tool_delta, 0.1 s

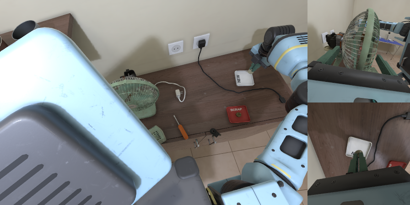R 409 686 447, 0 100 -1, 40 -1 -91, 5. L -273 506 244, 98 7 16, 16 2 -99, 110. Base. Camera 786, -16 91 39, 98 18 0

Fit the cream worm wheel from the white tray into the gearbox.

R500500500500500500499 L500500504 B500503500
